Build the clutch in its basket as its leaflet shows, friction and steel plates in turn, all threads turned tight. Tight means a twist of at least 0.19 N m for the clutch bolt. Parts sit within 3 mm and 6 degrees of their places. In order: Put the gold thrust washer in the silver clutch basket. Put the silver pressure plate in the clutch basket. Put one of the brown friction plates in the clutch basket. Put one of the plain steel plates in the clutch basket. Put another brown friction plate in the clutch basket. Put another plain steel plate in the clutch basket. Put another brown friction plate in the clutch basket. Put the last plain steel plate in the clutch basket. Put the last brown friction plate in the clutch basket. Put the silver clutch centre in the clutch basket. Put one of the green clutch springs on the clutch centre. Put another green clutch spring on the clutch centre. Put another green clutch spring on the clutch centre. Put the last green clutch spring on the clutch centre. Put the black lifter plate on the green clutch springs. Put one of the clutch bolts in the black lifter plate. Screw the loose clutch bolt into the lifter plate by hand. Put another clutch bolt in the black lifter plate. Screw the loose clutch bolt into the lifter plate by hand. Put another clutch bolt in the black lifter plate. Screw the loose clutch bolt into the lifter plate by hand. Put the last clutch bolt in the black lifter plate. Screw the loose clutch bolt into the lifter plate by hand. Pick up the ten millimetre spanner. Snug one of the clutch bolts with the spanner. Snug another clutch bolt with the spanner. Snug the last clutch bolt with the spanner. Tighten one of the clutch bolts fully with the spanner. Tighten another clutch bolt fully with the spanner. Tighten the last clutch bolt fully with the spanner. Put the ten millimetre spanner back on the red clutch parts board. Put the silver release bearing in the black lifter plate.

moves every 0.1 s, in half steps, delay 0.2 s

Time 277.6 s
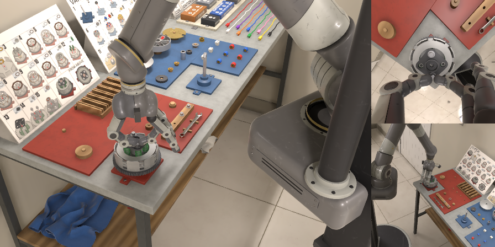C538 R466690466500600500599500516002t500486659i530597676m500511661r470597676e515541432

Rt500495500i500505497m500506500r500505497
Rt500497499i500516491m500503499r500515491
Ri500520487r500520487
R499498502500490500500t500500499i500519487
R499498502500470500500i500512490r500514490
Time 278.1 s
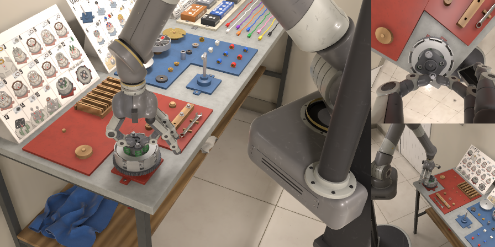C538 R466690466500600500600500510011t500481658i530606671m500516661r470606671e514542431

R502498501500444500500i500509493r500509493
R502498501500416500500r500506495
R502498501500398500500r500502498
R500498500500394500500i500501499r500504496
R500498500500394500500
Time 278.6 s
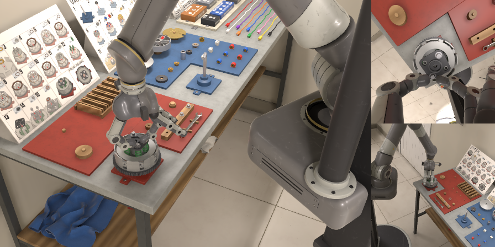C538 R466689466500600500581500559011t500481658i530624657m500516660r470621660e516541436

R500498500500394500500
R500500500500394500500
R500500500500394500500
R500500500498394499500r500503497
R500500500498394499500
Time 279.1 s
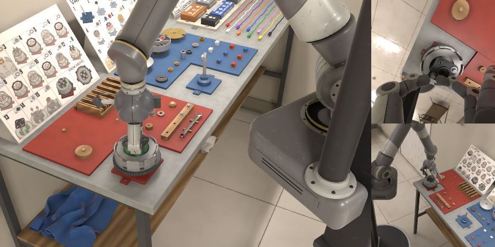C538 R466689466500600501489499599011t500481658i530623659m500516660r470622660e519539446

R499500502500394500500r500505496
R500500500500394500500
R501500498500394500500r500503497
R500500500500392500500
R500500500498394499500
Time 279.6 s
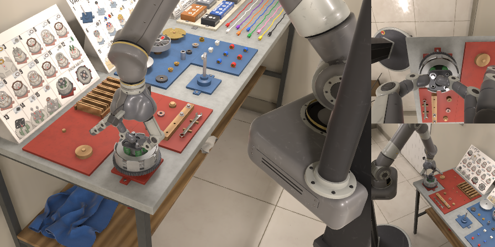C538 R466689466500600501409499541011t500481658i530623659m500516660r470625657e522539456

R500500500498394499500
R500500500500394500500
R500500500500394500500
R501500498500394500500
R500500500500394500500
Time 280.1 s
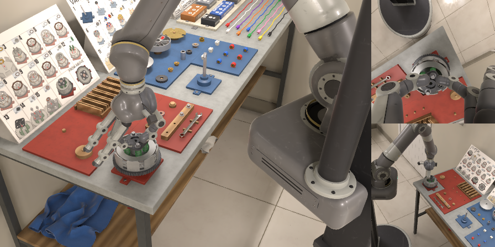C538 R466689466500600500419500441011t500481658i530623659m500516660r470625657e525541467

R500500500500394500500
R500500500500392500500
R502500501500392500500
R502500501500394500500
R501502498500396500500
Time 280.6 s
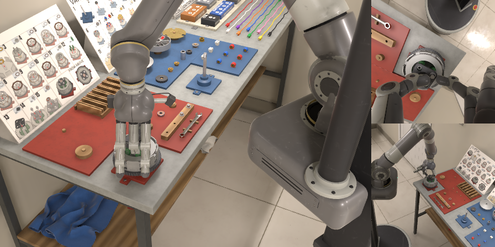C538 R466689466500600500511500401011t500481658i530623659m500516660r470625657e528544477

R500502500500398500500
R500502500500398500500
R502502501500398500500e517532552
R503502500500402500500t500505500m500495500e525550572
R500500503500422500500e519540553
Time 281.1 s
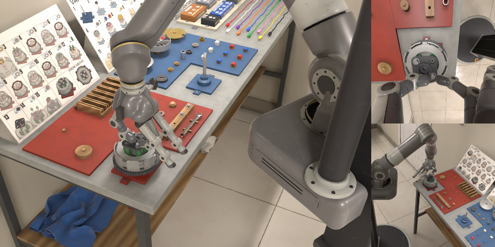C538 R466689466500600500590500457011t500481658i530623659m500516660r470625657e531549486

R499500502500446500500m500495500
R498500496500472500500t500499500m500495500
Rm500495500
Rt500507496i500499500m500487492r500496503
Rt500515491i500496503m500477483r500493506
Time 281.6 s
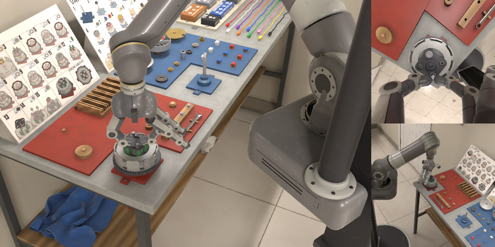C538 R466690466500600500599500511003t500485658i530623659m500511661r470625657e535556497

Rt500517489m500474479
Rt500512493i500501499m500481486r500498502
Rt500503497i500503497m500495494r500503497
Rt500497500i500506495m500504499r500506495
R500500500500498500500t500496500m500506499
R500500500i500506495m500506500
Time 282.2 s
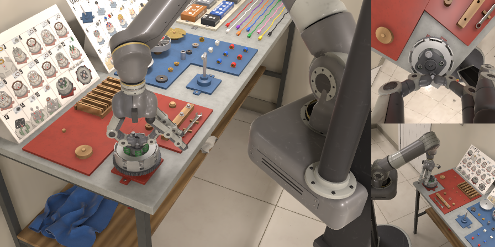C538 R466690466500600500599500510002t500485658i530615665m500511661r470619661e535556496

Ri500505496m500504500
Ri500505496m500501500
Rt500506500i500508493m500495500
R502500501500498500500t500505500m500495500
Rm500495500
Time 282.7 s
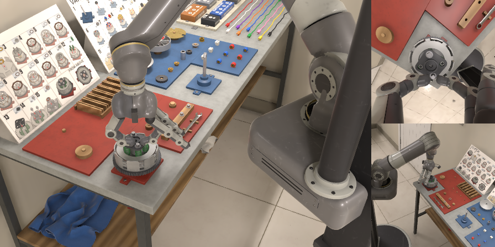C538 R466690466500600500599500511012t500482657i530619662m500517660r470625657e535556497

Rt500504500m500495500
Rt500498500m500495500
Rt500503498i500501499m500493496r500499501
Rt500511493i500498502m500482488r500495504
R498500499500506500500t500519487i500494505m500473478r500493506
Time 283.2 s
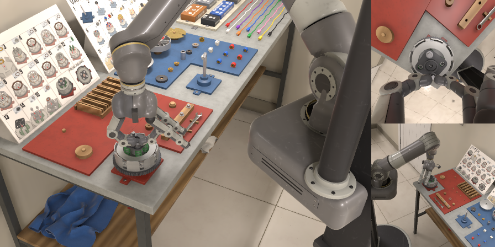C538 R466690466500600500599500512002t500486658i530623659m500512661r470625657e535556497

R498500499500526500500t500520486i500491507m500470476r500493506
R500500500500550500500t500521486i500491507m500468475r500492506
R501500498500574500500i500494504r500492506e484464454
R500500500500594500500i500497502r500492506e478456438
R498500499500602500500m500468474r500492505
